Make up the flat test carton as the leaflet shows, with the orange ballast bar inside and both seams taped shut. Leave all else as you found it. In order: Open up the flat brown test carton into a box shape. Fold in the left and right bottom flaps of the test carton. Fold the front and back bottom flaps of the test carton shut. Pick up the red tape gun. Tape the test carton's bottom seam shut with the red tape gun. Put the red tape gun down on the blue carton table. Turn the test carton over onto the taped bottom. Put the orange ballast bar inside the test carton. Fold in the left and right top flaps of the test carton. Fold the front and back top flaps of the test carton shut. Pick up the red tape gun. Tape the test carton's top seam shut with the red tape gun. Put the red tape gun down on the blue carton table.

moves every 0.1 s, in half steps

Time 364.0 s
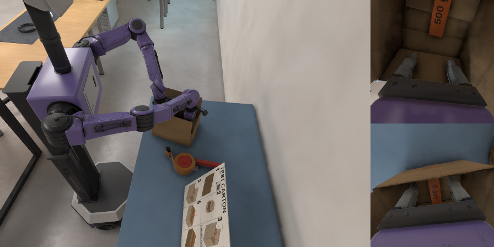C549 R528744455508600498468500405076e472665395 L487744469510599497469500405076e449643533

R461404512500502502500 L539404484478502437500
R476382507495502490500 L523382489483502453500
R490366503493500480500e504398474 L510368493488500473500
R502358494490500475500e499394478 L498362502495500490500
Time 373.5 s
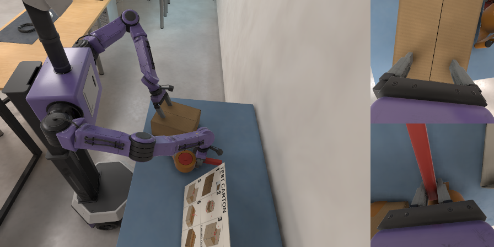C549 R540755400501600500481500402026e476663359 L493730468540591486466500406093e441636541

R568406494482502467500
R594396494475504451500
R608388497472504442500
R614380501474504437500
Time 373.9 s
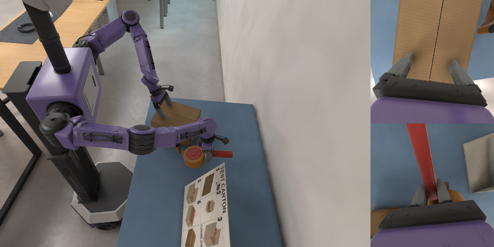C549 R552739399521597490479494402026e476653361 L493730468540591486466500406093e441636541

R613374507478502437500
R607368516484500437500
R602364526488496439500
R594366534496490440500
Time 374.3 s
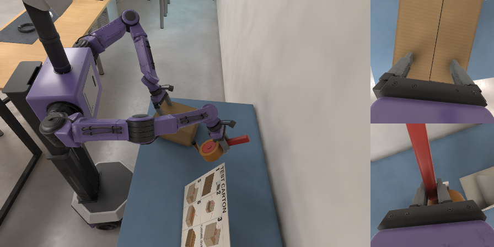C549 R572716402558578479475492403026e476645367 L493730468540591486466500406093e441636541

R589372543503484444500
R582392555517470451500
R572418566532454458500
R557450573540440466500
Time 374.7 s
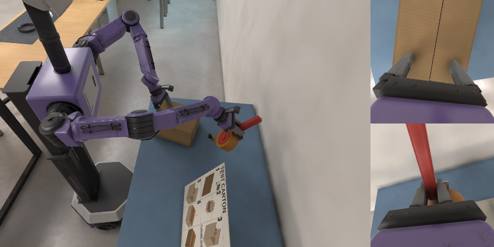C549 R585698409579560490485503401026e476643367 L493730468540591486466500406093e441636541

R539474576542432469500
R517490577540430467500
R495496580536428464500
R469500584530428460500
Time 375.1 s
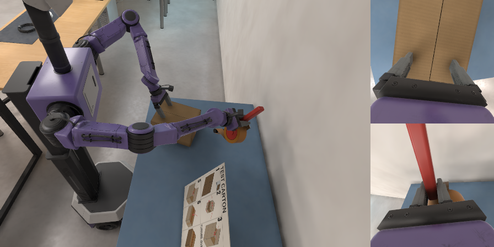C549 R591694424584538539530527409026e476653359 L493730468540591486466500406093e441636541

R445502585524426460500
R421508587518424461500e495554490
R401516588512420463500
R379530586506418468500
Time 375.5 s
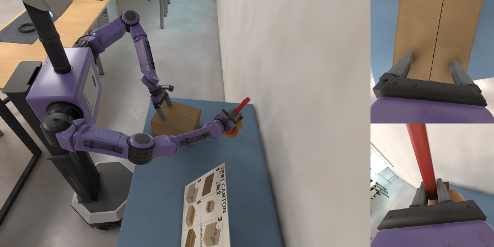C549 R580695439564514575571525435026e475663357 L493730468540591486466500406093e441636541

R373538578502420474500
R403532552499442484500
R447518525
R480506507500488496500
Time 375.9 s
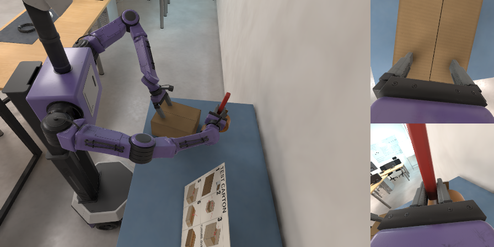C549 R564699448536507593592517463026e475666360 L493730468540591486466500406093e441636541

hold
hold
hold
R490504505510502501500 L498516500
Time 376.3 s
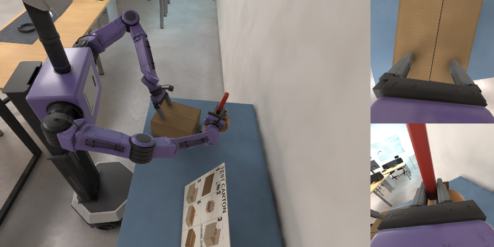C549 R563700449533507594593516466026e475667360 L493730468540591486466500406093e441636541

R479510509516502505500 L498520500
R469512512517502509500 L498522500
R467510512513502509500
R477506509
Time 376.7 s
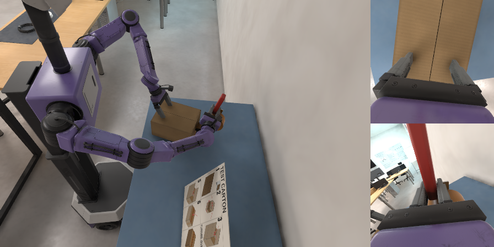C549 R558701451535500594591522466027e474670357 L493730468540590485466500406093e441636541

R486504507502500504500
hold
hold
hold
R498492502
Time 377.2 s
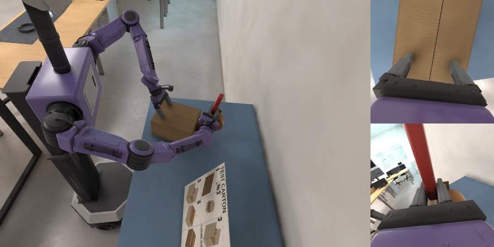C549 R557702451535500594592522466027e474670355 L493730468540590486466500406093e441636541

R498484502
R500470502
R500460502
R500452502
